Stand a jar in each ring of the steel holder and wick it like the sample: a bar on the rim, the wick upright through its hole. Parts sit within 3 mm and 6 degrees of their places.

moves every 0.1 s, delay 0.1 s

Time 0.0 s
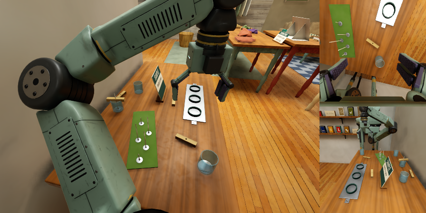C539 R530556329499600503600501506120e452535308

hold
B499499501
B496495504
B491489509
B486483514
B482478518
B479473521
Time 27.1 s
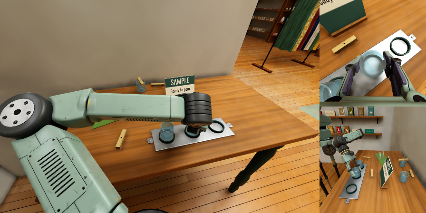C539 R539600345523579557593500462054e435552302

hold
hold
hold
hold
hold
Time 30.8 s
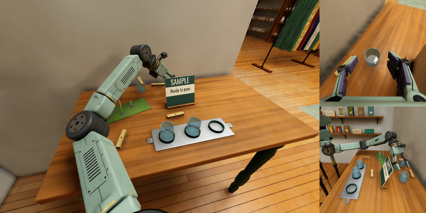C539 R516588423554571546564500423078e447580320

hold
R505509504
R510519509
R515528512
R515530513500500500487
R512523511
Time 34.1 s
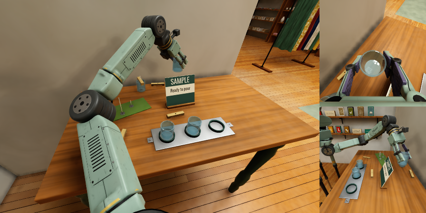C539 R530560418550571550571500429054e455562323

R527495453500495500500
R527503453500495500500
R528507452499495500500
R527508452499495500500
R527508452499495500500
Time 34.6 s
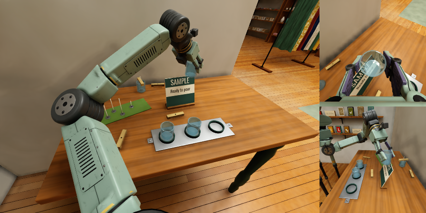C539 R541558397545570555577501436054e448558317

R527508453499495500500
R528509452499495500500
R526514454500495500500e508489501
R526520455500495500500e510491503
R523527460499496500500
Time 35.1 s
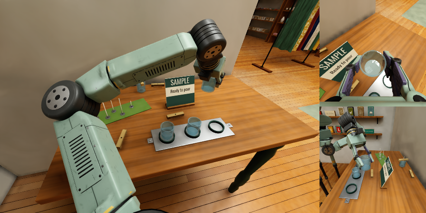C539 R557564370539571559583501444054e449551316

R520534465499496500500
R516543471499496500500
R512546479499497500500
R507543487
R503535493500499500500
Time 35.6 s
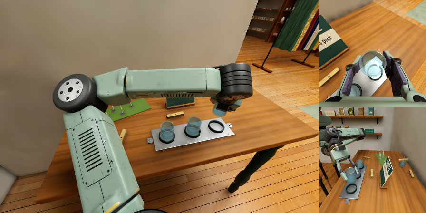C539 R566582353534571562587500451054e455549319

R501525497
R501514499
R500508500
R500504500
hold
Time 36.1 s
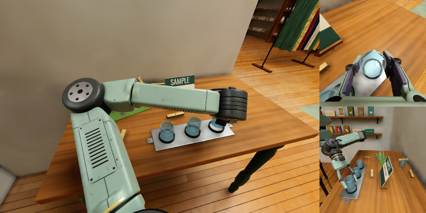C539 R567594351534571562587500451054e456553321

hold
hold
R500503500
R499507500
R500509500
R500509500
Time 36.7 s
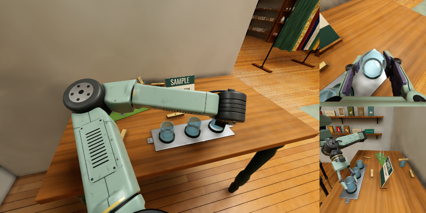C539 R567596351534571562587500451054e456553321

R500508500
R500506500
hold
hold
hold
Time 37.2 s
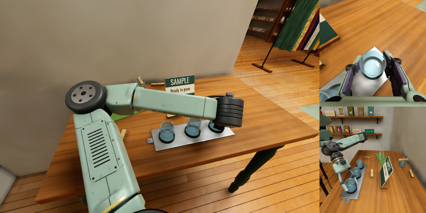C539 R567600351534571562587500451054e456555322

R499500500500500500515
hold
hold
hold
hold
hold
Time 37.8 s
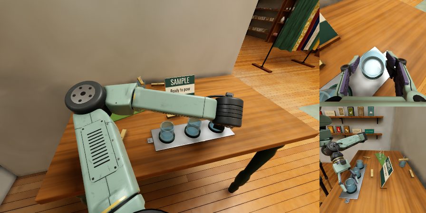C539 R567600351534571562587500451069e456555322

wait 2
R500489500
R500475500
R500459500
R498452500500498500460
R484458502500496500460
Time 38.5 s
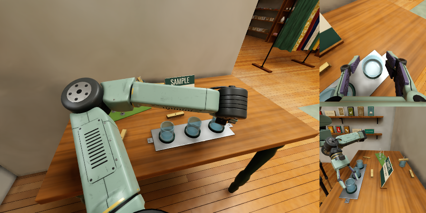C539 R567593351534571562587500451069e456551320

R467470505500494500460
R453484507500491500464
R446494507500489500500
R444499508499488500500
R443500508499488500500
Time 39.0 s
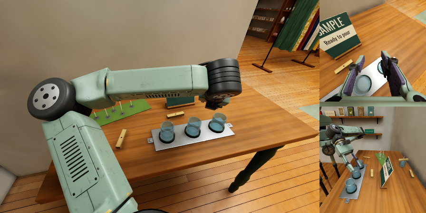C539 R550577353526571566593500463039e444548310

R444499508500487500500
R445500507500487501500
R445499507500488501500
R443499507500488500500
R443499507500488500500
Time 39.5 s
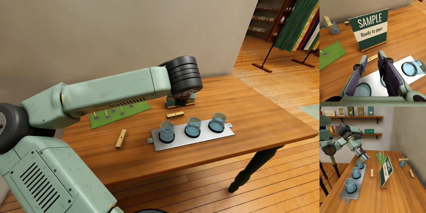C539 R523576357513571569598500482028e428553294

R443499508499487501500
R443499508499487501500
R443499507500487500500e485512472
R444499507500488500500
R446498507500489500500
